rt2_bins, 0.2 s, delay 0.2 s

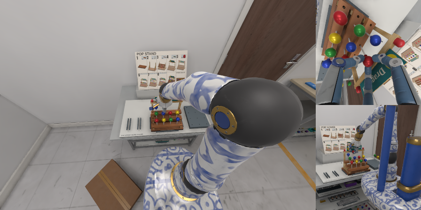R 468 78 201, 45 -1 -89, 89 1 45, 21, tips 0 -19 145, 16 9 145, -16 8 145. Base. Camera 17 146 738, 64 -4 -77, -7 -100 0

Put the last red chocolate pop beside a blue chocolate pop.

0 128 128 126 130 128 128 244 128 128 128 128 128 128 128 128 128 128 128 128
